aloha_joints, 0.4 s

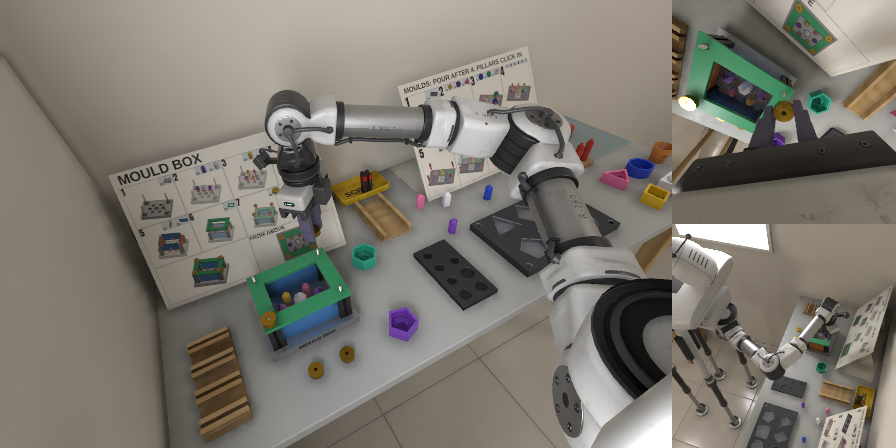R joints 36 100 -77 103 -77 101 -156, 702 138 158, 0 0 -100, 71 -70 0, 26. Torso joints 555. Base. Camera 237 259 597, 70 -25 -67, -43 -90 -11
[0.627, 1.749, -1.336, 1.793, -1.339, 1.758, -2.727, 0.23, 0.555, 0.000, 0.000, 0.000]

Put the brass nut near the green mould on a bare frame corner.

[0.641, 1.712, -1.382, 1.837, -1.390, 1.712, -2.684, 0.00, 0.555, 0.000, 0.000, 0.000]
